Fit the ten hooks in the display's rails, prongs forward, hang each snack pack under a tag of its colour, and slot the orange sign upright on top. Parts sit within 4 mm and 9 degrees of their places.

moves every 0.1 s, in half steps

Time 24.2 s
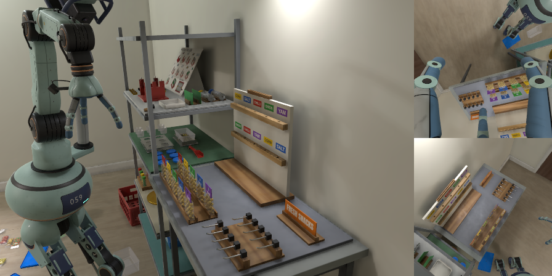C518 R411561478500600500543500590142t500418647i571541647m429541647e355488543

Rt500501500i499499500m501499500
Ri496498501m504498501
Rt500520506i482490506m518490506
Rt500526507i482490505m518490505
Rt500526506i482490504m518490504
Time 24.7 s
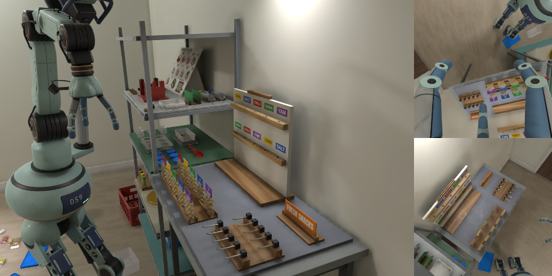C518 R411561478500600500543500590116t500435652i558533651m442533651e355488543

Rt500522502i482490502m518490502
Rt500515501i482490501m518490501
Rt500511499i482489499m518489499
Rt500509498i484491498m518490498
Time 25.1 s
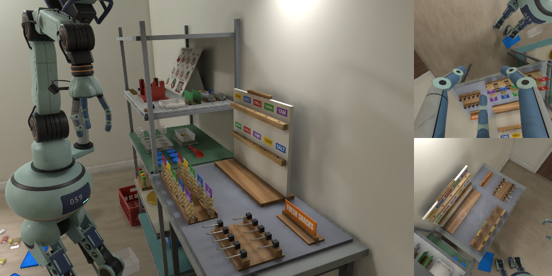C518 R411561478500600500543500590069t500457654i537521653m463521653e355488543

Rt500509497i488493497m517490496
Rt500510496i491495497m517490495
Rt500510495i493496497m516490494
Rt500509496i494496497m516491493
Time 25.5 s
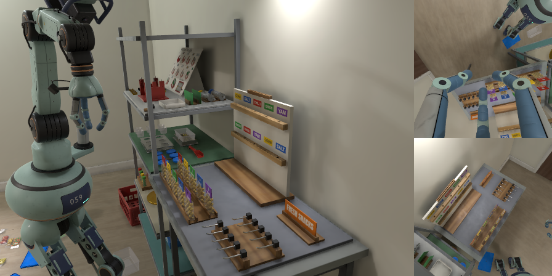C518 R411561478500600500543500590035t500470649i523514649m484509648e355488543

Rm515491491
R500492500m515492491
R502476499m514492489e500480500
R502460499499500498500i500500499m510494490e499458498
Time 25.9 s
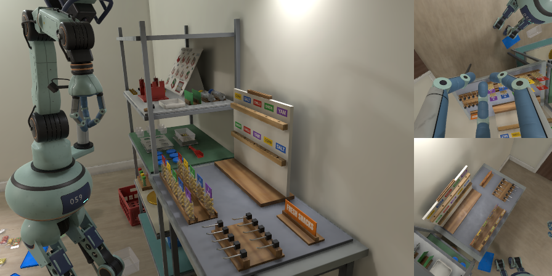C518 R411559478500600500543500590017t500475647i520511647m502499637e355487543

R505452497m506496493e497446499
R504462499e501450497
R498478501501500502500e501458497
hold
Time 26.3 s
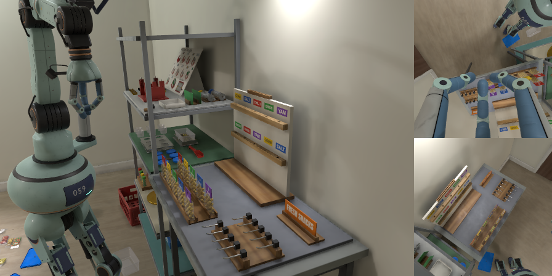C518 R412550478501600500543500590021t500475647i520511646m508495630e355476542

R497504502501500502500
R495504503
hold
hold
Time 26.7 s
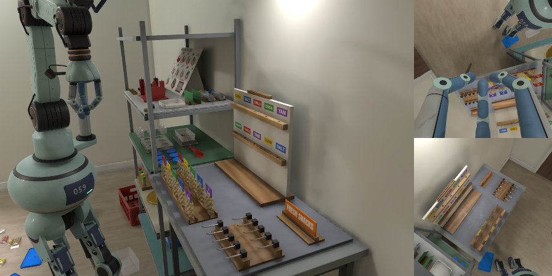C518 R410550478500600500543500590022t500476647i520511646m508495630e355476542

R499518484
R490536471499502498500
R481552458500504493500
R475562449499506488500
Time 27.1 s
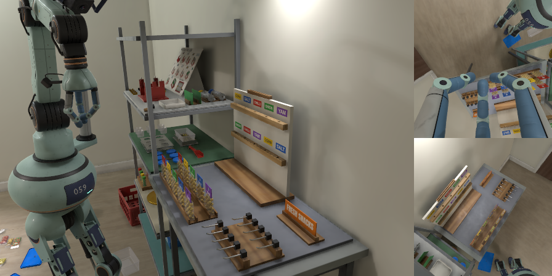C518 R409558473502600500545499590022t500475647i520511646m508495630e357476539

R473572443497510485500
R471576440496514481500
R470580438494518477500
R470578438491520480500
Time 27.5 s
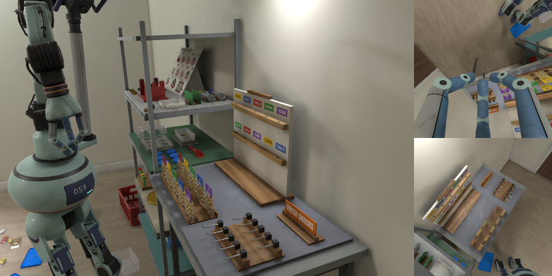C518 R403574460516599498553494585022t500475647i520511646m508495630e358478532

R473572446488526489500
R478562454486528500500
R486548466480526506500
R491532477475522510500
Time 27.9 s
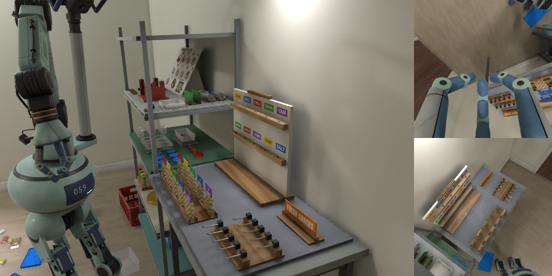C518 R398588449517597484567500574022t500475647i520511646m508495630e360480526

R494522487470518509500
R495518489466514504500
R496516491466510497500
R496516491468504488500
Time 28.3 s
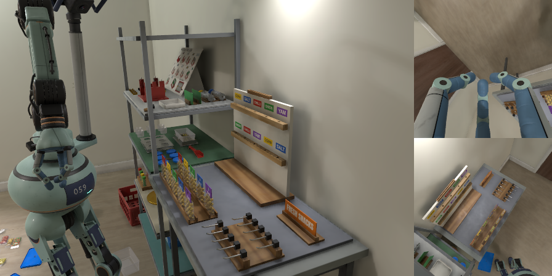C518 R397592445511591460575518564022t500475647i520511646m508495630e361479529

R494516492473500482500
R490514490478498479500
R491512487484498480500
R494512492491496480500
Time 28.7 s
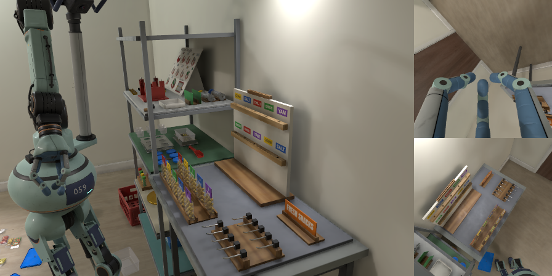C518 R396595443524580445577519560022t500475647i520511646m508495630e360479528

R497510495497492478500
R493512490503490476500
R491516487509490474500
R491520484516488474500
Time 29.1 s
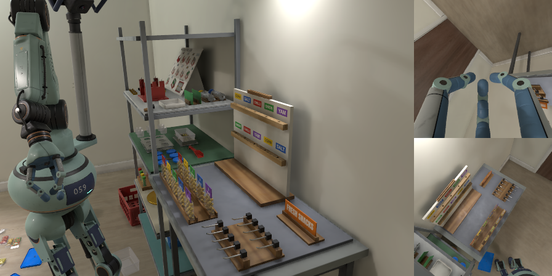C518 R395598441541575449575504566022t500475647i520511646m508495630e359480522

R489522481521488474500
R486530476524488479500
R484538470527490484500
R482552459527496484500
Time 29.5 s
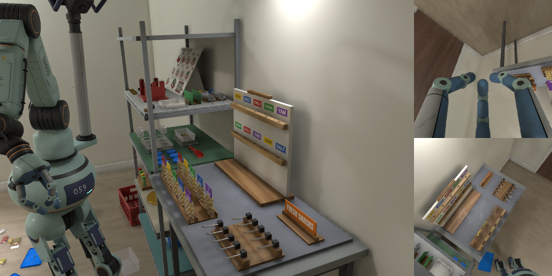C518 R393604436557575466568480570022t500475647i520511646m508495630e356486506

R476568448525502483500
R471578440518508483500
R470580438508510483500
R474574445500510486500
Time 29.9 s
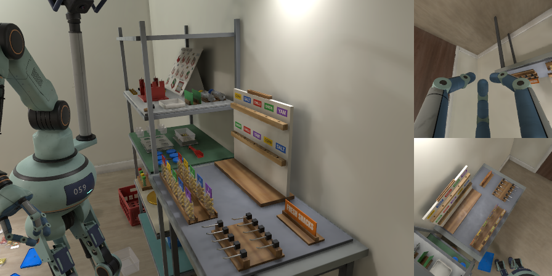C518 R387620424565571474567462564022t500475647i520511646m508495630e351501485

R478566450498508489500
R482552459498506494500
R486542469498504497500
R492526481
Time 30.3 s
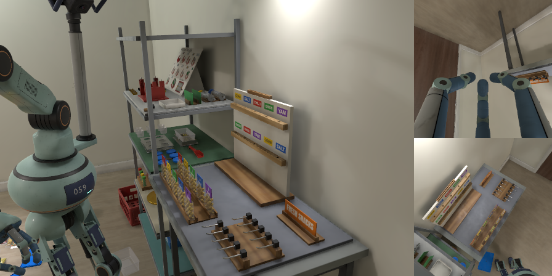C518 R383632415568567471567458561022t500475647i520511646m508495630e347514473

hold
hold
hold
hold
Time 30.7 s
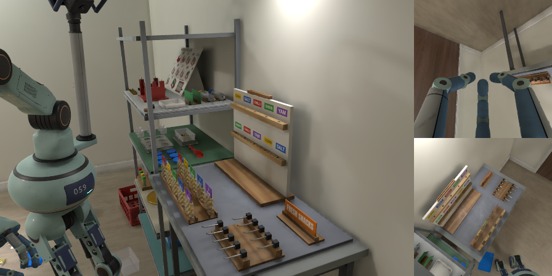C518 R383633414568567470567459561022t500475647i520511646m508495630e346515473

B502498504
B505495513
B510490525
B515486536
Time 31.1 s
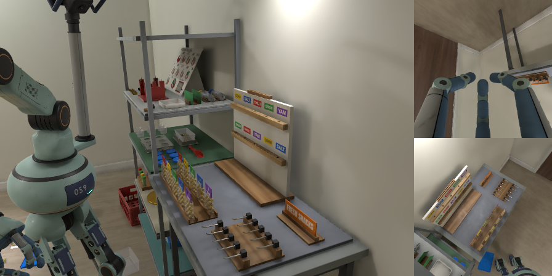C518 R389633413569567472565459564022t500475647i520511646m508495630e350515470

B520481545
B523478553
B527475562
B530474569
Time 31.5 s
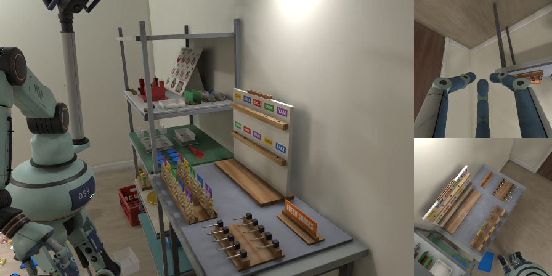C518 R414633408573567484554459573022t500475647i520511646m508495630e368515459

B533472574
B534470578
B534470578
B534470578
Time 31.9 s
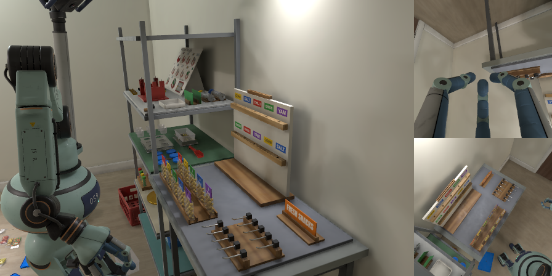C518 R453633410574567501536459583022t500475647i520511646m508495630e396515449

B535470579
B533471576
B531473571
B528475564
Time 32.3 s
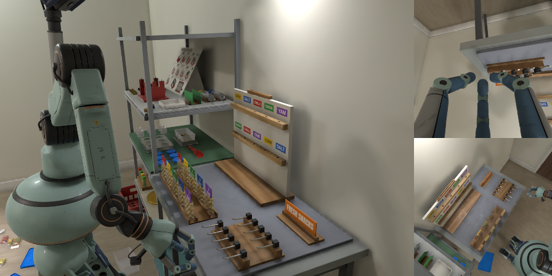C518 R490633421572567518516459590022t500475647i520511646m508495630e425515445

B525477558
B521480550
B517484540
B513488530
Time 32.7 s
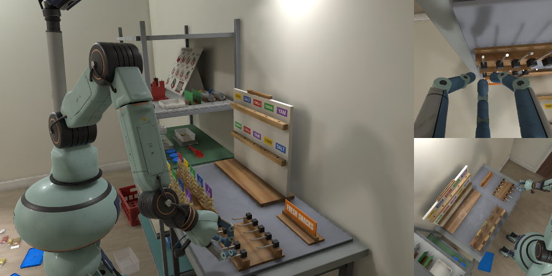C518 R513633432568567529502459591022t500475647i520511646m508495630e445515447

B508493519
B503497509
hold
hold
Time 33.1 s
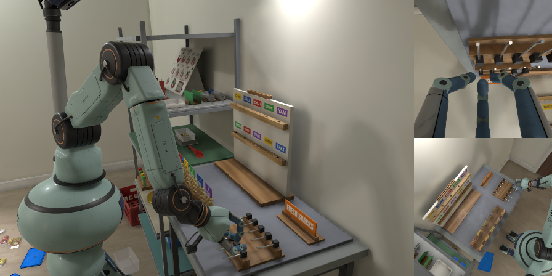C518 R518633436567567531499459591022t500475647i520511646m508495630e450515448

hold
hold
R504514495
R504526492500502500500
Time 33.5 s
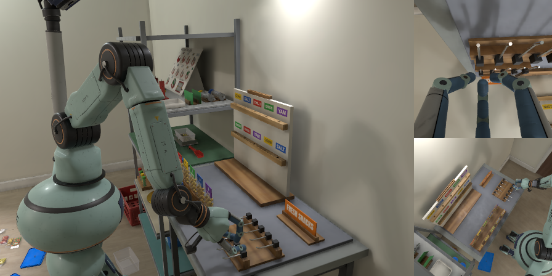C518 R518634436568567531499459591022t500475647i520511646m508495630e450516447

R505530494
R504530499
R504526502
R503520501
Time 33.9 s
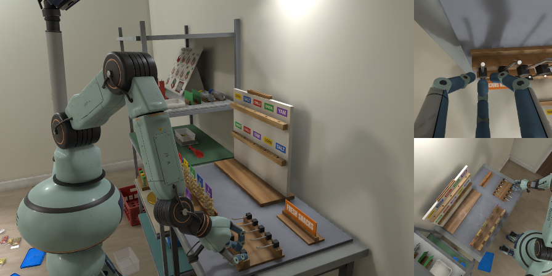C518 R519640435568567531500458591022t500475647i520511646m508495630e453521445

R500512500
hold
hold
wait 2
Rt500509499i493496500
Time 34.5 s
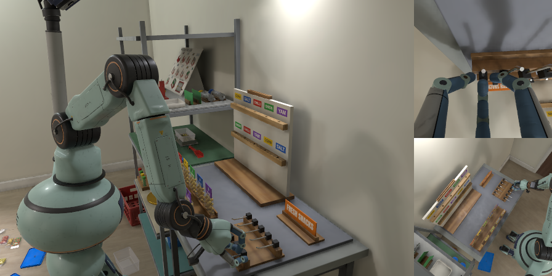C518 R519642435568567531500459591021t500476647i520511646m508495630e453522445

hold
Rt500507500
Rt500503500
Rt500504500i497498500
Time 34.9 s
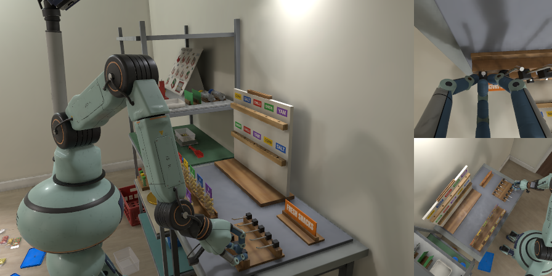C518 R519642435568567530500459591013t500483647i515509647m508495630e453522445

Rt500505499i496497499
Rt500506499i495496498
Rt500506498i494494497
Rt500505497i494493496
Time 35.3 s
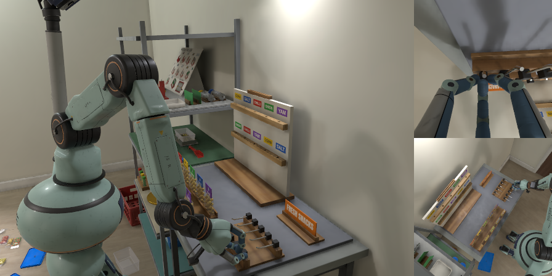C518 R519642435568567530500459591011t500485647i514509648m508495630e453522445

Rt500505496i493491495
hold
hold
R500476500
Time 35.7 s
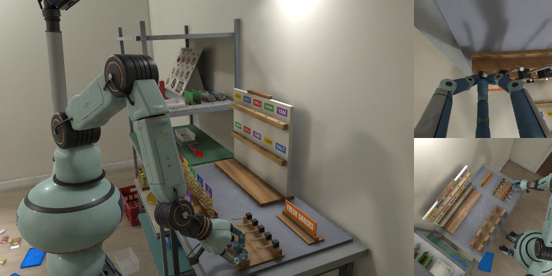C518 R519641435568567531500459591011t500484646i513509647m508495630e453522445

R501450502
R501436512
R501432526
R502436545
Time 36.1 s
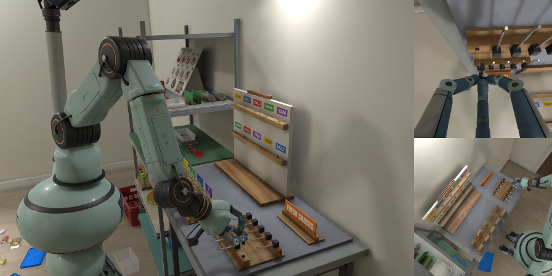C518 R519627439568567530500459591011t500484646i513509647m508495630e449512450

R501440565
R500448585
R499454598502500499500
R498460603
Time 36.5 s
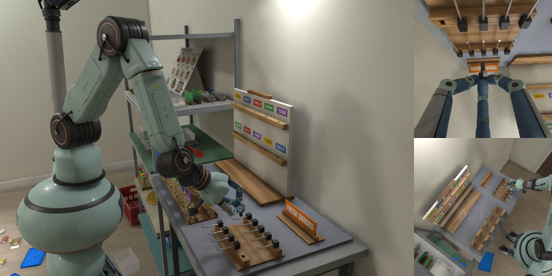C518 R519617458568567530500458591011t500484646i513509647m508495630e446501464

R498466603502498499500
R497470604502498499500
R496474607
R494476608502498499500
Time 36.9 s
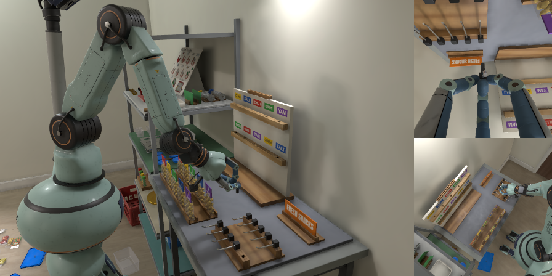C518 R519610481569566531500458591011t500484646i513509647m508495630e442493479

R493478607502498496500
R492480608
R491482611
R491482611504498502500
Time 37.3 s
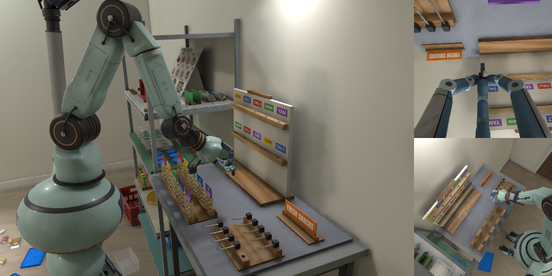C518 R517606505569565532498457590011t500484646i513509647m508495630e438488492

R492484608505496504500
R492484608506492508500
R490486606506490513500
R493488592504490519500
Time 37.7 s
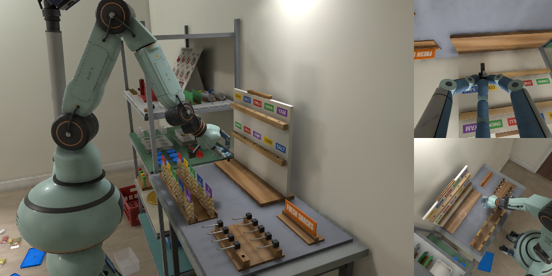C518 R515603528562568538497453588011t500484646i513509647m508495630e433485502

R494492577500492522500
R495492557495496521500
R496494544490500517500
R497496538486504512500
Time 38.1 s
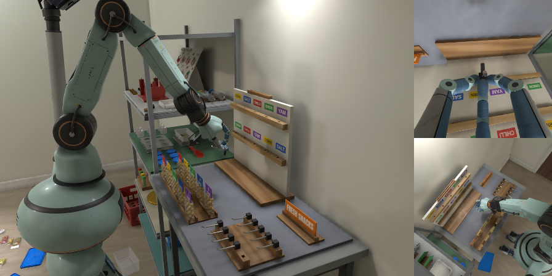C518 R514602540552578534502458591011t500484646i513508647m508495630e430484506

R498498536485506510500
R497498534485508506500
R497498531486508500500
R497496531487508495500
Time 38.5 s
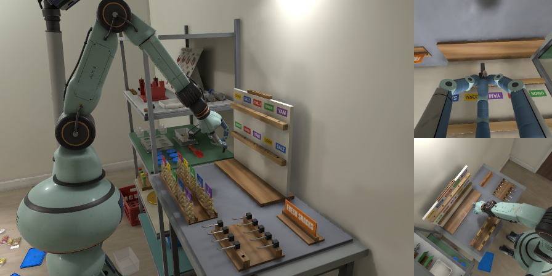C518 R513601546552582523508469595011t500484646i513508647m508495630e428484511

R496496529489510491500
R494498531493508486500
R495500535496506481500
R496498539501504477500
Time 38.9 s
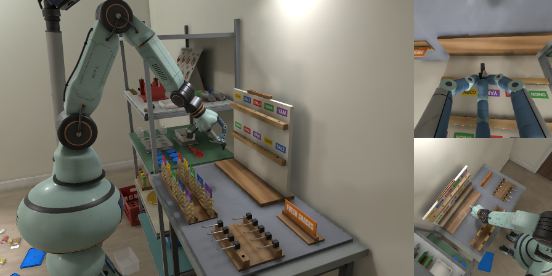C518 R512601553562577515510473596011t500484646i513509647m508495630e427485516

R495496545507502478500
R494496555512496479500
R494496572518492480500
R494496589520490486500
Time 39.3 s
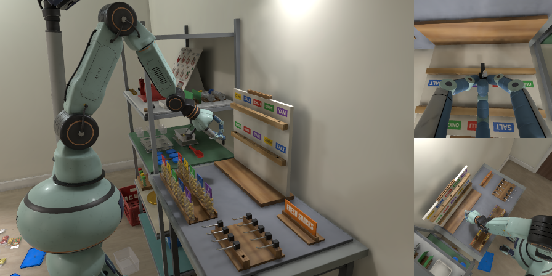C518 R512599567572565525502462592011t500484646i513508647m508495630e428486521

R495496603516490491500
R498494610511492495500
R503496610508494497500
R510498607506496498500
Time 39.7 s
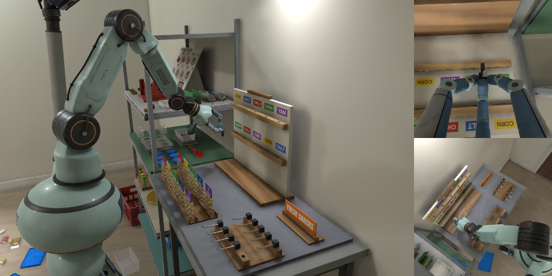C518 R512598591573560533496455589011t500484646i513508647m508495630e430491531

R521500602504496499500
R535502585
R544504564
R548504542502500499500
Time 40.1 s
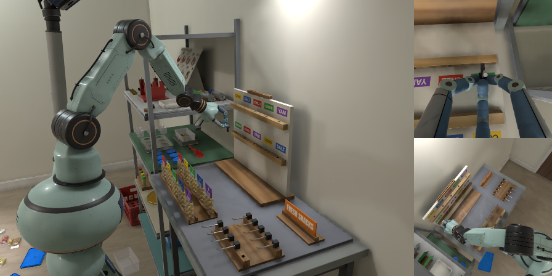C518 R520599608572560535495454589011t500484646i513508647m508495630e435498540

R545504523
R526504509
R508502502
hold
